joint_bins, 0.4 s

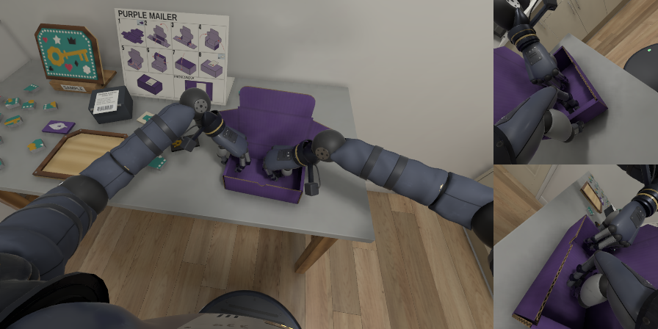R joints 61 29 -84 92 73 -45 -30, 509 0 16, 17 -1 -99, 7 100 0, 0, tips 11 40 121, 23 43 122, 6 51 125, -10 42 60, -21 40 54. L joints 40 31 -41 90 72 -86 -55, 506 134 41, 1 12 -99, 4 99 12, 15, tips 15 -35 123, 23 -65 125, 6 -66 124, -10 -41 60, -21 -40 56. Torso joints 700. Base. Camera 120 12 602, 58 11 -81, 19 -98 0

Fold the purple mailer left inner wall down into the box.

128 128 128 128 128 128 128 0 128 128 128 128 128 128 128 128 128 128 128 128 128 128 128 126 129 133 128 135 129 124 0 128 125 127 128 129 128 128 129 129 128 127 126 128 127 126 128 128 128 128
